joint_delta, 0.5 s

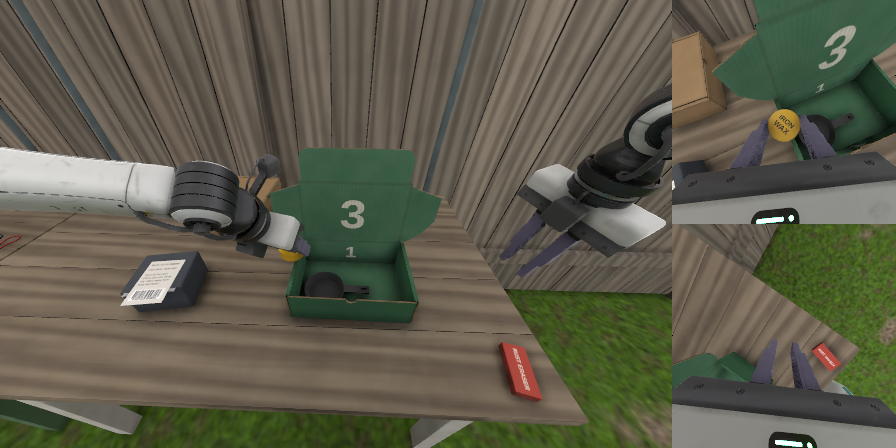R joints 121 68 -107 113 -82 89 -70, 440 -327 163, 18 0 -98, -90 -41 -16, 26. L joints 114 40 -111 122 -111 62 -108, 506 105 130, 54 -17 -82, -30 -95 -1, 56. Torso joints 292. Base. Camera 156 1 473, 78 1 -62, 2 -100 0

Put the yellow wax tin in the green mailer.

R500500500501501500500500 L444310538330540430390483 B500500500
